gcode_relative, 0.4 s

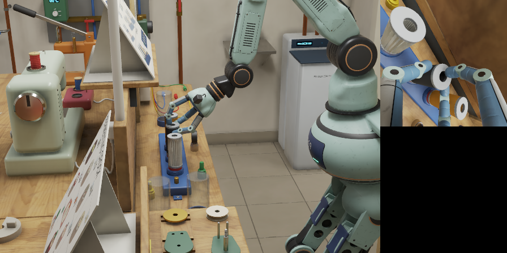R 520 23 116, 81 6 -59, 36 -84 40, 32, tips 0 -30 146, 10 6 140, -25 16 147. Base. Camera 603 1614 747, -8 -93 -37, -100 9 -2

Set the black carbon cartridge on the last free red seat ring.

G91 G1 X0.0 Y0.0 Z0.0 A0.0 B0.0 C0.0 S63.4
M100 (thumb) 0.0 -8.2 0.2
M100 (index) 21.1 11.6 5.3
M100 (middle) -9.1 4.8 0.3
